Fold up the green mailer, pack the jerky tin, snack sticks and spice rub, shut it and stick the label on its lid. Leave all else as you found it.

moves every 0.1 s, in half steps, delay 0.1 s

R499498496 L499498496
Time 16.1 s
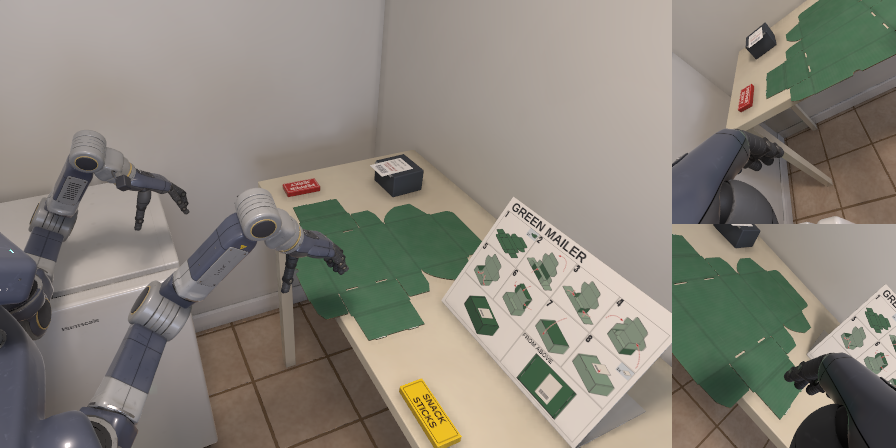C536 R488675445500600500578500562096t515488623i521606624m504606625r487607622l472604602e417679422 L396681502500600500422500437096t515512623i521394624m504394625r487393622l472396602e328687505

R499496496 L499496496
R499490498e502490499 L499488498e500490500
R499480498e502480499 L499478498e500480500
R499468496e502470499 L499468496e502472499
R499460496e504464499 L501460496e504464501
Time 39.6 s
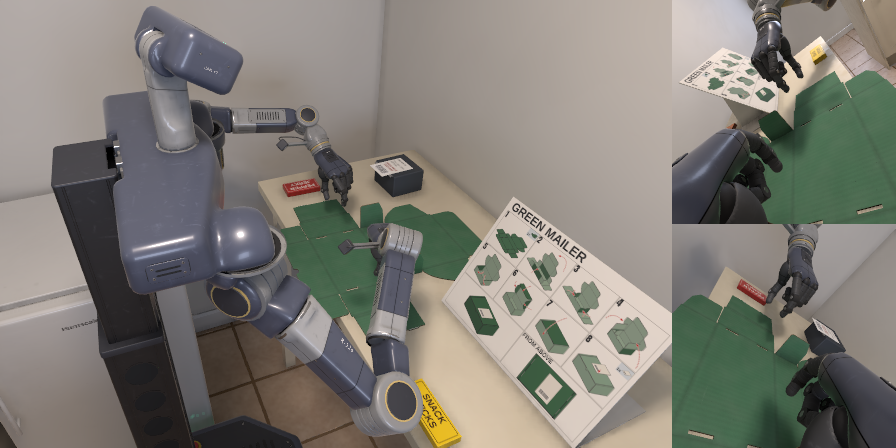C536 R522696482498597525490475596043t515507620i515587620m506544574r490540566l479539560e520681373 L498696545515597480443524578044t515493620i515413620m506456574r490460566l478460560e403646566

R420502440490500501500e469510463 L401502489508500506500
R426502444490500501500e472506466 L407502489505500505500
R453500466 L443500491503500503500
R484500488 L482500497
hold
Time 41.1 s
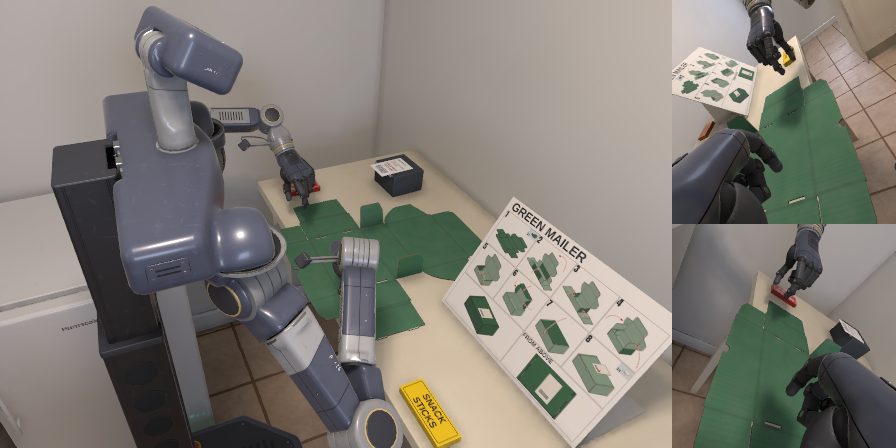C536 R504696468498598517490482598043t515507620i515587620m506544574r490540566l479539560e512683363 L474696543510598486442517580044t515493620i515413620m506456574r490460566l478460560e382643556

R497542497 L499540496
R499548498 L499548496
R499548498 L499548496e506522500
R501548496 L499548496e511522501
R501548496 L499548498e508522500
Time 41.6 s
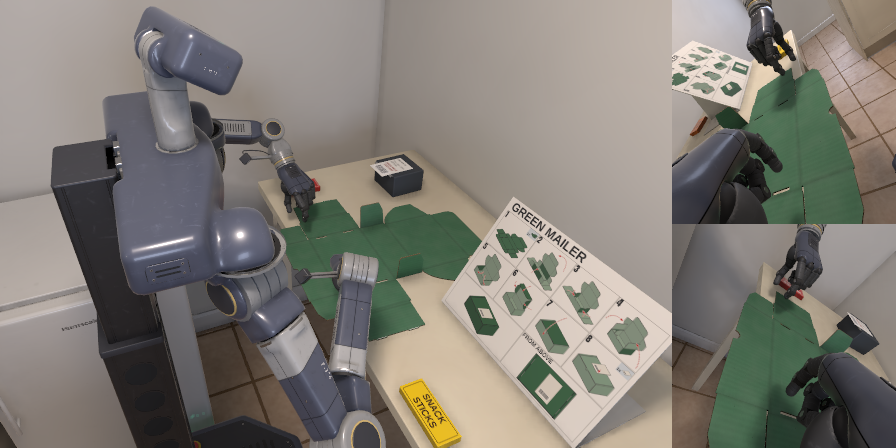C536 R503708467498598517490482598043t515507620i515587620m506544574r490540566l479539560e506687361 L474707542510598486442517580044t515493620i515413620m506456574r490460566l478460560e383648556

R499548496 L499548496
R499544498 L499544496
R498526501 L501526496
R495508505 L502506491
R493500512 L505500482
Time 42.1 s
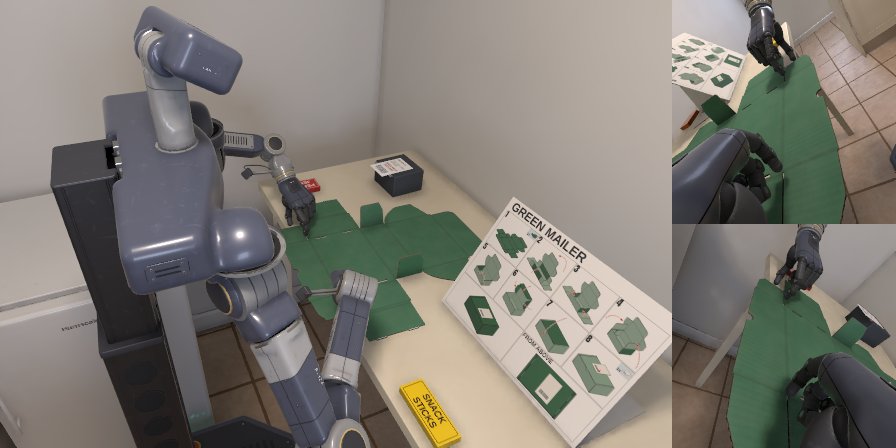C536 R503718468498598517490482598043t515507620i515587620m506544574r490540566l479539560e500689359 L474717542510599486442517580044t515493619i515413620m506456574r490460566l478460560e384654555

R493498519 L508500477
R494498514 L505500482
R495496510 L502500487
R494488508t500504499 L503492489t501496499
R493480506 L503480489t501495499e501488504
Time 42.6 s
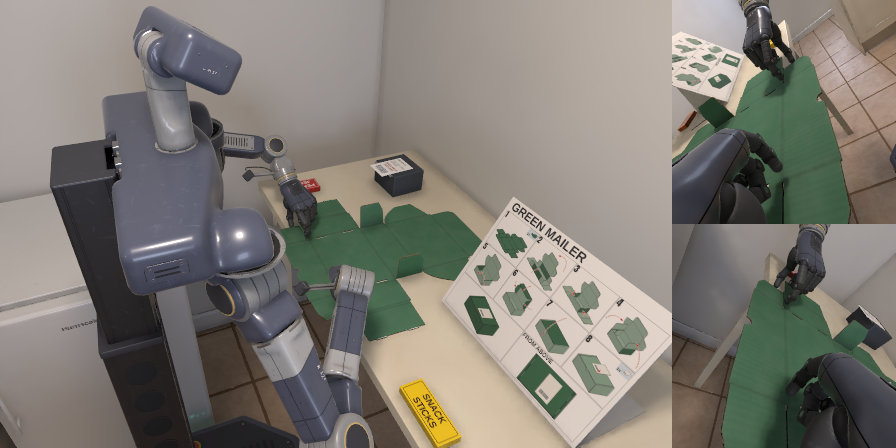C536 R502717471498599517490483598046t515504620i515587620m506544574r490540566l479539560e501691362 L476717539510599487442516580047t514497620i515413620m506456574r490460566l478460560e385654556

R493470506t501505499 L502468487t501494499
R492464509 L503462482t502493499
R488458518t502507499 L505458474t502492499
R485454527t501508498 L510454464
R481456541t502510498 L517456449t503491498e509478510
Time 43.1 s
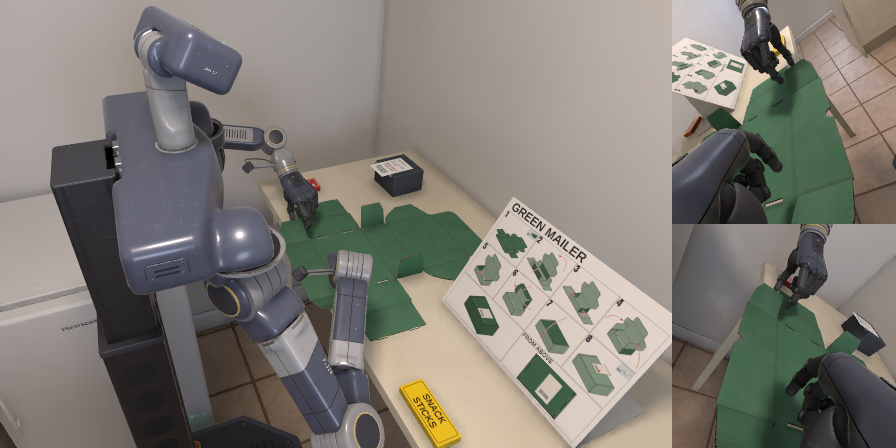C536 R501708473498599516490484598048t513502620i515587620m506544574r490540566l479539560e506691367 L477708536510599488442516580048t513497620i515413620m506456574r490460566l478460560e384650556

R477466552t503507499i500497496 L520464440t503493499i500502497
R477486559506500500500t503512499i501493500r500500499l500500499 L522484433493502496500t502488499i500506500l500500499
R477510559511500503500i501492500m500500498r500500498l500500498 L521508436488500493500i500507500m500500498r500499498l501500498
R481538549522500504500t503511498i501493500m500500497r500500497 L516536448478500488500t502489498i500507500m500500497e498562486
R488558537533500505500t502502500i500495499m500500497l500500498 L513554467470500482500t502497500i500505499m500500497r500500497l500500498e485590469
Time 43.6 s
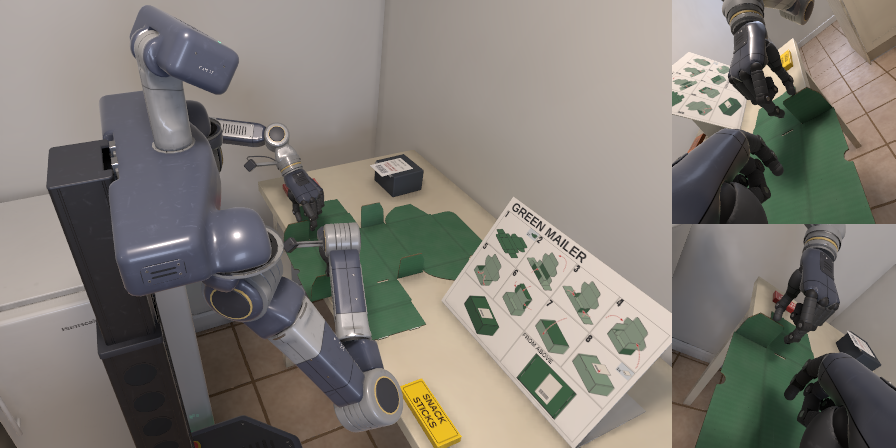C536 R495701486498598520489479597026t514521616i515580620m506544573r490540565l479539559e515689383 L481701521512598485443519580027t514480617i515419619m506456573r491460565l479460558e388646559

R493556525537500504500t500492503i500496499m500500497r500501498l500501498e411546442 L509552481467500478500i501504499m500500497r499500497l500500498e479598454
R489540520541500505500t499493502i500500499r500501498e427522442 L505542480466500476500t500507502i500501500l500500498e481594447
R486534510541500505500t500496500i500502500e459498443 L499538482468500476500t500503500i500499500e487582446
R492532502537502504500t501497500 L496532487473500479500t501502500i500499500
R504494493515502502500t501497501i500503501m500500501r499500501 L496492501490500493500t501503500i500497500m500500501r500500501l500500501
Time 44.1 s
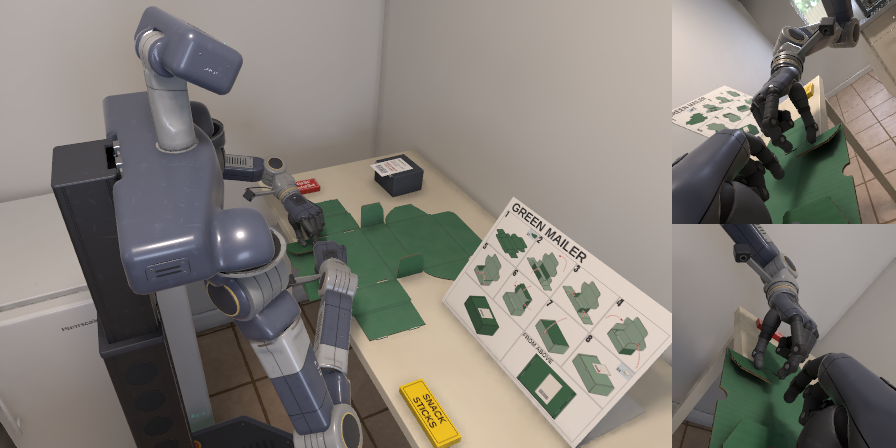C536 R493713493494586551490448585029t515517617i516578618m506544570r491541562l479540556e498698371 L484713516531585458450552569029t515483618i516423618m506456570r490460561l479460556e384669548

R510450483493500498500t503494502i500506501m500500503r499500502l500500502 L496450514506500507500t503507502i500494501m500500503r500500502l500500502
R510430476482500497500t499491502i499508501m500500505r500499503 L494430523515500510500t499510502i499491502m500500504l501501503e495436535
R512430469479500498500t497492501r500499503 L489430528518500512500t501509502m500500504r500500502e496426537
R517442458477500498500r500500502l500500501 L486440539518500513500t496505501r500500502l500500502e501426533
R527456449477500498500 L490454553518500513500r500500502l500500501
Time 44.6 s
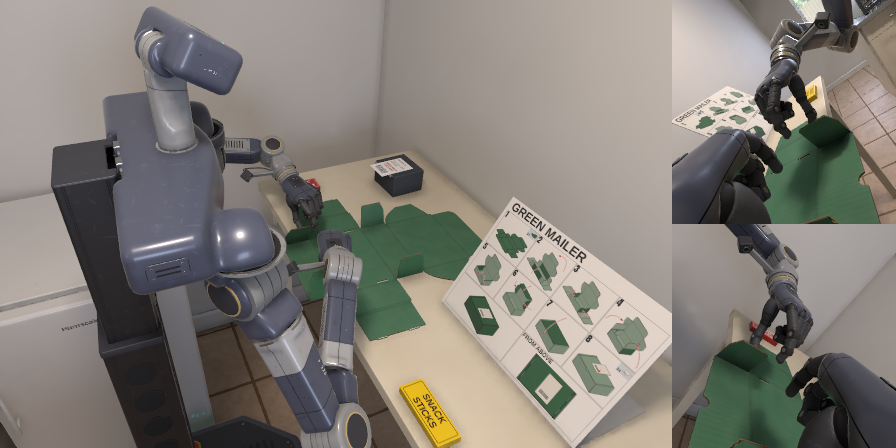C536 R496700487495590544490456589042t515508619i515586620m506544574r490540565l478540558e501696370 L482700522526590465447543573043t516493620i515414620m506456574r490460564l479461559e382661551

R542472444480500497500t501500500r500500501 L503472568516500512500t498500500r500500502
R555486445485500498500l501499501 L514486577513500509500t501500500
R562496449487500499500t501500500 L521496581510500505500e542478530
R563500451489500499500 L525500580508500506500e546478530
R563502451491500498500 L525500580508500506500e548482528
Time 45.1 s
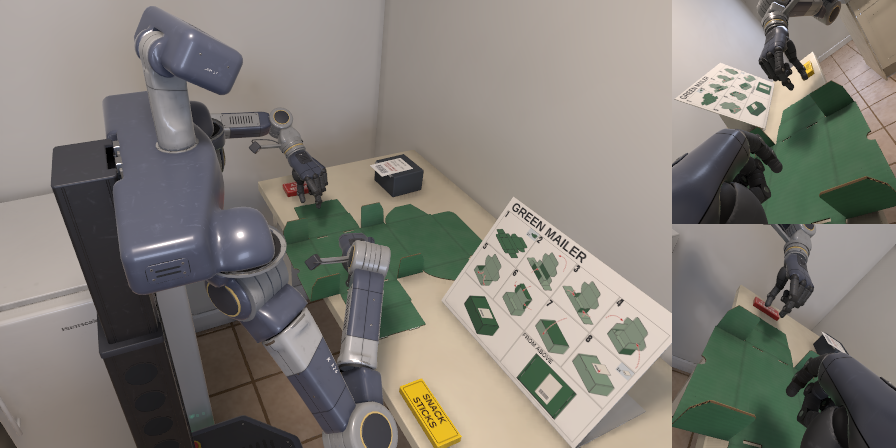C536 R510695473497596529490471595043t515507619i515586620m506544574r490540566l479539560e510685364 L484695543517596477444529578044t515493620i515414620m506456574r490460566l479461560e388649559

R562502449491500498500 L525500580508500506500e546484524
R564502448491500498500 L525500580507500504500e550482523
R565502450489500499500 L525500580507500504500
R563502451489500499500 L525500580510500505500
R558500454492500500500 L523500574510500505500
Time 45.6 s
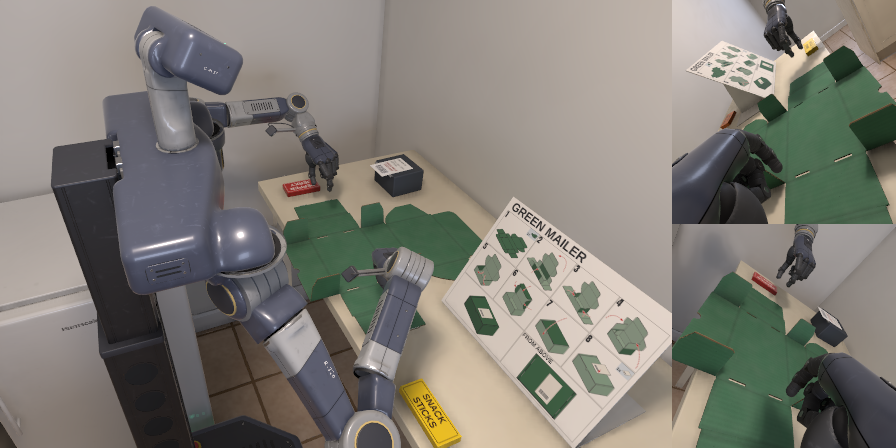C536 R528696459498598520490480597043t515507619i515586620m506544574r490540566l479539560e510679356 L491695566512598483443521579044t515493620i515414620m506456574r490460566l479461560e402645566

R535500471 L513500544
R511500488 L502500514
hold
hold
hold
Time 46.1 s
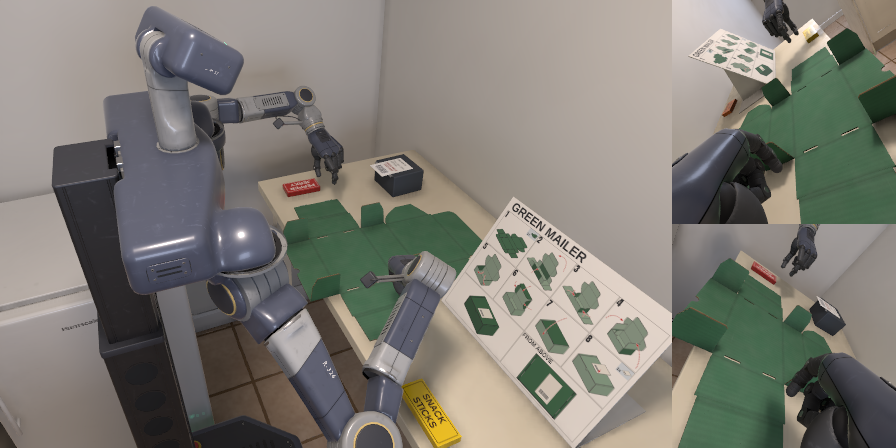C536 R534696454498598518490482598043t515507619i515586620m506544574r490540566l479539560e511677354 L494695574511598486442518580044t515493620i515414620m506456574r490460566l479461560e410644568

R499500498
L501500498
R499502498 L501500498
hold
hold
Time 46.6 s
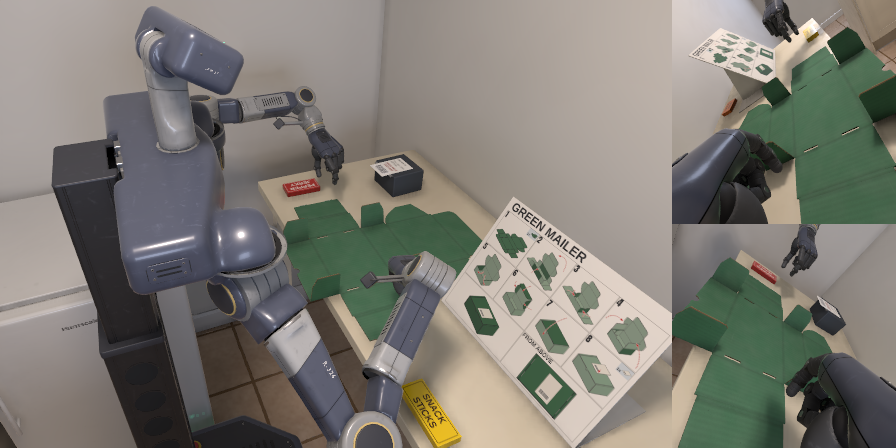C536 R534696454498598518490482598043t515507619i515586620m506544574r490540566l479539560e511677354 L494696574510598486442517580044t515493620i515414620m506456574r490460566l479461560e410644568

hold
R499520498 L499520498e506506500
R498542499 L500542500e508514500
R498550501 L498552501
R498550501 L498550501
R499550498499500498500 L498550501
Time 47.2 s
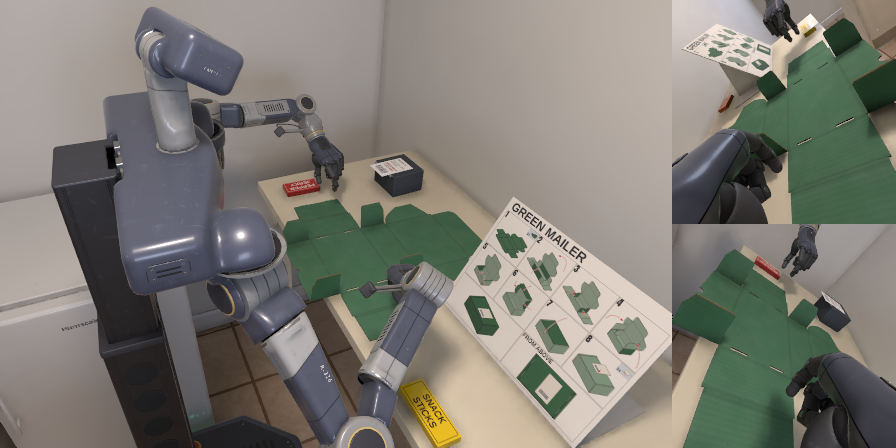C536 R534703454498598518490482598043t515507619i515586620m506544574r490540566l479539560e508680354 L494703575510598486442517580044t515493620i515414620m506456574r490460566l479461560e411647568

R498550499 L498550501
R498550501 L498548501e514520498
R498546501 L498544501
R499528502 L501526496
R495508505 L504508491
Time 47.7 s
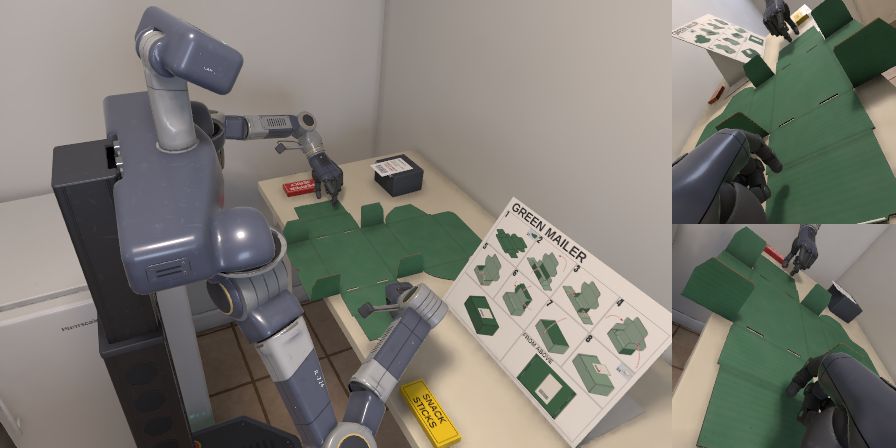C536 R534717455498598517490482598043t515507619i515586620m506544574r490540566l479539560e502686356 L494717575510598486442518580044t515493620i515414620m506456574r490460566l479461560e414654567

R494504514 L505502482
R491504521 L507502475
R491504519 L507502481t501500499
R493502512 L504500486t501499499
R494494508t502502500 L503492489
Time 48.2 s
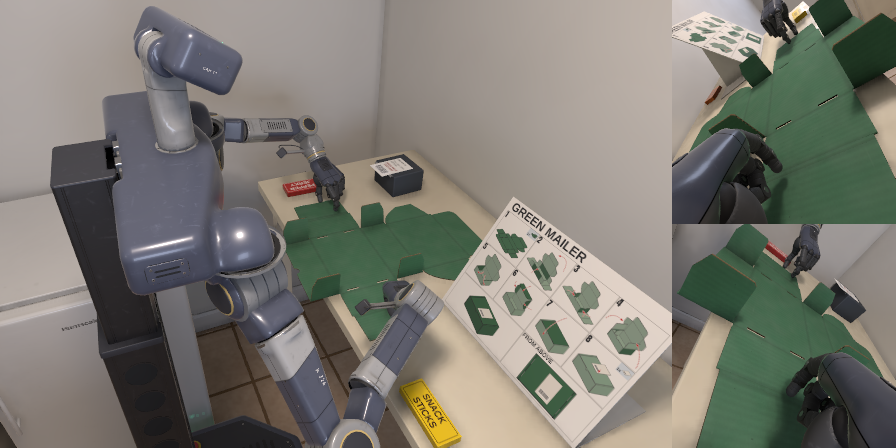C536 R533717458499599516490484598045t514505619i515586620m506544574r490540566l479539560e503687358 L495717572510599487442517580045t514495620i515414620m506456574r490460566l479461560e413655566

R493482506t503503500 L502478491
R494468508t503505500e514488498 L502466491t502495500e497482503
R492462509 L502460485t503494499e497480505
R488456516t502507499 L505456476e495480504
R485450527t502508499 L509452466t504492499e495478504
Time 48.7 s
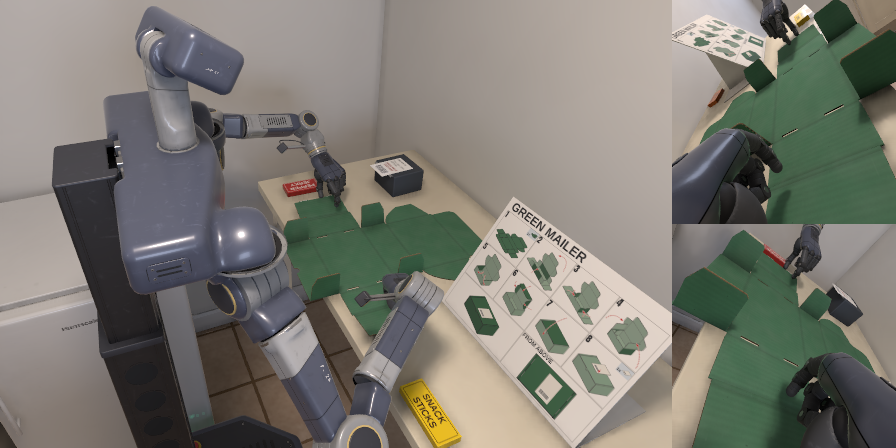C536 R533713459499599516490484598047t515503620i515586620m506544574r490540566l479539560e506684358 L496712571510599487442516580047t513497620i515414620m506456574r490460566l479461560e412652567

R481450541t502509498 L514452454
R478456546t502510498 L517456449496500499500t504491499
R490472515509500502500t502511498 L505472480491500496500t504490498
R506492477515500502500t502510498 L489492520488500493500t504491498
R515514452518502503500 L478514546485500492500t503497499e505526496
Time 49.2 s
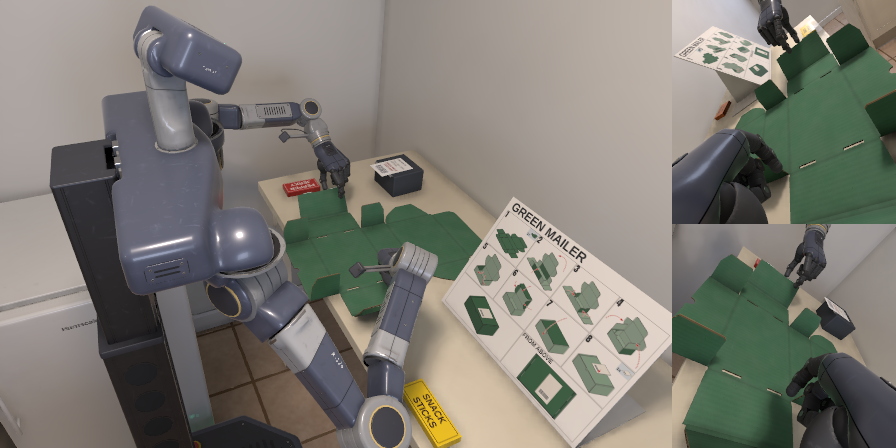C536 R530701466499598517489483598042t515508619i515586620m506544574r490540566l479539560e514680362 L498700564511598486443518580041t515491619i515414620m506456574r490460566l479461560e410647567

R516530441518500503500t499497500 L476530553487500489500t500504501e513530496
R513548451518500503500t499494501 L481548541487500489500t498506501e521540494
R508556471515500502500 L488556524487500491500t498505501e525540493
R500550500509500502500 L499550498493500496500e514532492
R490536524504500499500 L509536474498500499500e502522493
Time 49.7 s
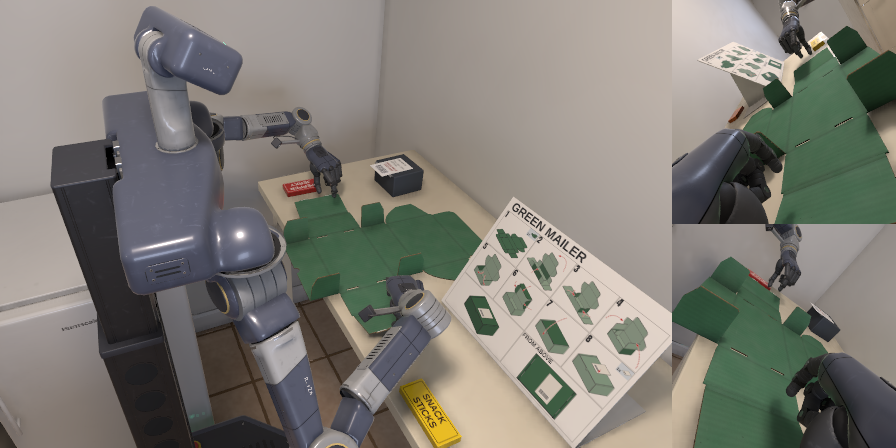C536 R534710455496594533490467594042t515508619i515587620m506544574r490540566l479539560e495690356 L494710575519594473445533577043t515492619i515414620m506456574r490460566l479461560e414656566

R482516540502500499500 L515514456e490512495
R478496548502500501500 L516496448498500499500e486508494
R481480541509500502500t499500500 L513480452492500494500e486506494
R481474535517500501500t499501500 L513474459487500489500t500499500
R489482520t500501500 L507482475
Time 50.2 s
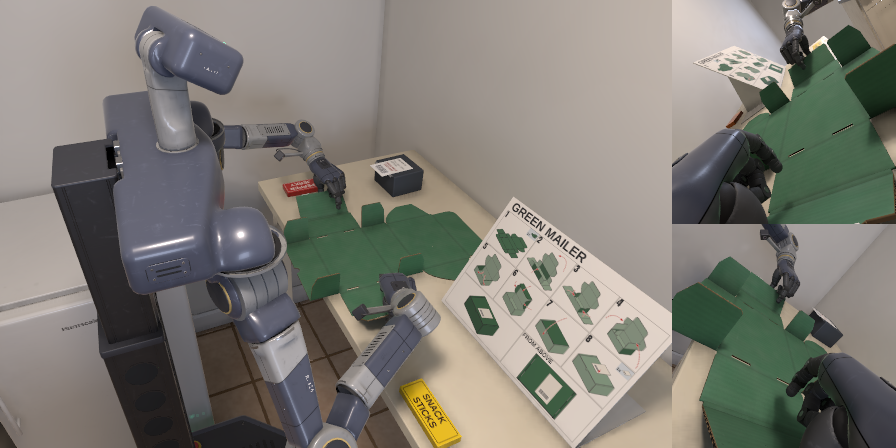C536 R530713465496593537491463592044t515506619i515587620m506544574r490540566l479539560e495694361 L498713565522593470446537575044t515494619i515414620m506456574r490460566l479461560e412660565

Rt501501500
R498498501502500499500
Lt501500500
Rt501500500
R498498501 L499496496499500498500
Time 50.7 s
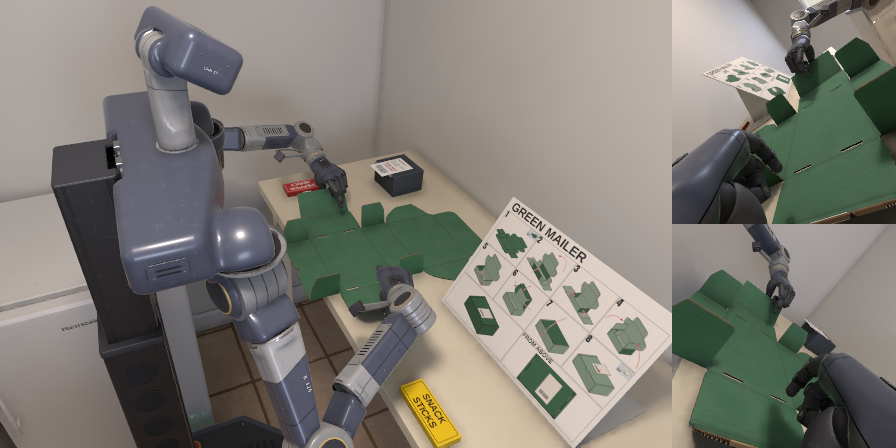C536 R529711468496591542491457590043t515507619i515586620m506544574r490540566l479539560e494695362 L499711562525591466447542574043t515493619i515414620m506456574r490460566l479461560e411661564

R494484508504500501500 L502484487495500497500
R490470517508500500500 L505468476493500496500
R486462525511500501500 L508460469492500494500
R484458530e526492509 L510456464495500495500
R483450536500500500500e553478510 L515452458500500500500t501498500
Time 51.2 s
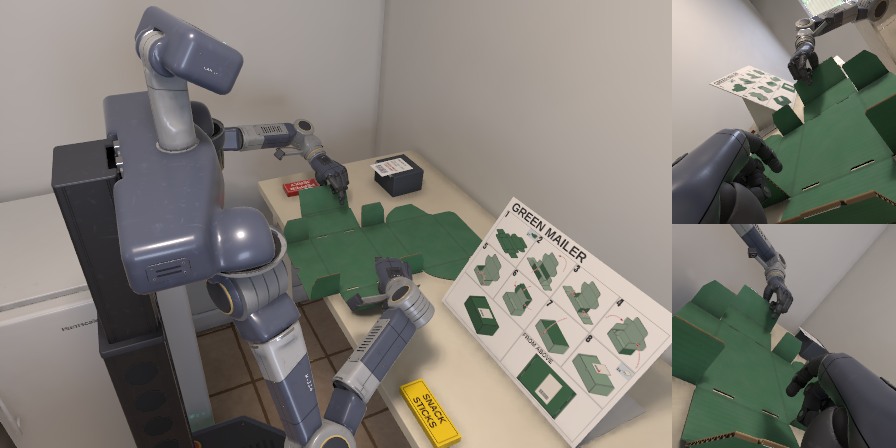C536 R527706472495588547491453588044t515506619i515587620m506544574r490540566l479539560e495696364 L500705558527588462448547572045t515494619i515414620m506456574r490460566l479461560e409661563

R483446542491500498500 L518446453508500506500e495466510
R481440549481500499500 L522440446516500512500t502496500e501442516
R479440556472500498500t502503500 L524440439521500515500e510426520
R476450563470500496500 L524450433524498518500t501497499
R472464570472502496500t501503500 L527464428524498518500t501497499
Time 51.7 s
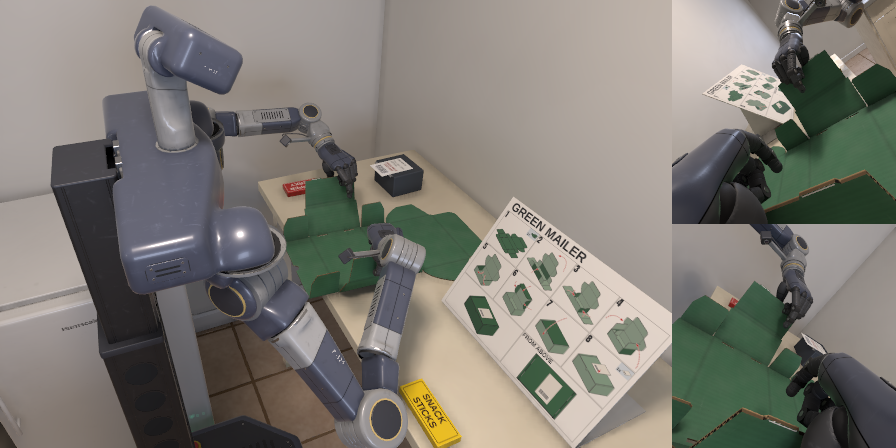C536 R523691483496594534490466593044t515506619i515586620m506544574r490540566l479539560e518682372 L505691546520594472446535576044t515494620i515414620m506456574r490460566l479461560e409649567

R468480576480502497500 L527480421518500512500e541448511
R470486571489500499500 L524488424510500505500e540460507
R487458533496500499500e515484544 L512458461e521464502
R502424487t501503499e521456507 L496424507e498464501
R517424443t501503499e518456460 L476424548500498500500e479474498
